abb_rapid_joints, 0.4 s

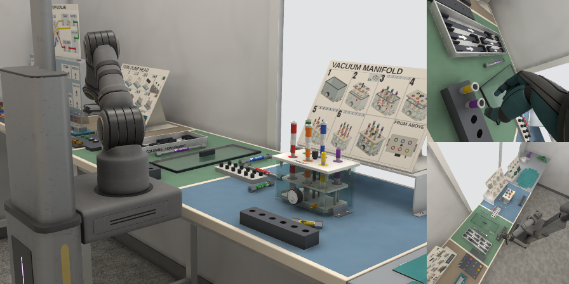R joints -75 38 -7 87 -47 51 80, 338 432 113, 11 -22 -97, 97 26 5, 17, tips 12 18 104, 13 60 106, 5 36 62. Torso joints 583. Base. Camera -653 -1241 553, 61 76 -23, 78 -63 0
MoveAbsJ [-75.2,37.8,-7.2,86.9,-47.2,51.5,80.0], vmax, fine, tool0;
g_MoveTo 17.2;
Set_thumb [12.5,18.4,104.2];
Set_index [12.7,60.2,105.5];
Set_middle [5.1,36.1,61.9];
Set_torso [583.5];
Set_base [0.0,0.0,0.0];

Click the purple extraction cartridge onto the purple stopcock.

MoveAbsJ [-75.9,41.5,-7.9,87.1,-48.6,48.8,83.6], vmax, fine, tool0;
g_MoveTo 17.5;
Set_thumb [12.6,18.3,104.2];
Set_index [12.6,59.7,104.8];
Set_middle [4.8,36.5,61.7];
